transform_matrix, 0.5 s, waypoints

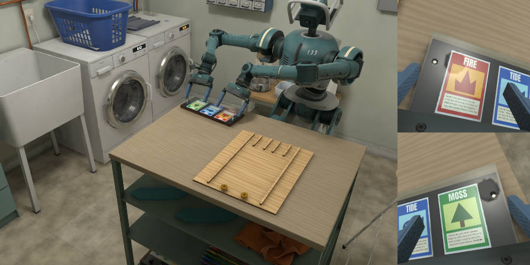R 488 -342 51, 63 16 -76, 8 -99 -14, 110. L 471 -145 52, 65 -4 -76, 11 -98 15, 110. Base. Camera 1685 768 875, -63 -57 -53, -68 74 1
right matrix: 0.777 0.076 0.625 0.488 -0.032 -0.987 0.159 -0.342 0.629 -0.143 -0.764 0.051; gripper: 0.110
left matrix: 0.753 0.112 0.648 0.471 0.182 -0.983 -0.041 -0.145 0.632 0.149 -0.760 0.052; gripper: 0.110
base: 0.000 0.000 0.000

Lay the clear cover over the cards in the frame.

right matrix: 0.763 0.105 0.637 0.485 -0.035 -0.978 0.204 -0.328 0.645 -0.178 -0.743 0.043
left matrix: 0.743 0.091 0.664 0.469 0.195 -0.977 -0.084 -0.155 0.641 0.192 -0.743 0.046
